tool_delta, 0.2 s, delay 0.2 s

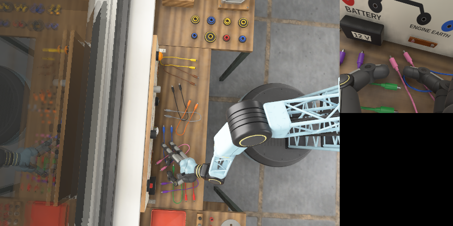R -2 1437 -150, -78 62 1, -9 -12 99, 24, tips 0 -25 158, 30 122 159, 0 22 160, -30 122 159. Base. Camera 1467, 1 100 9, 100 -1 0

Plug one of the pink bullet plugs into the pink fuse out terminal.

R494499528500500500499t500500500i500503497m500500499r500503497 B500500500
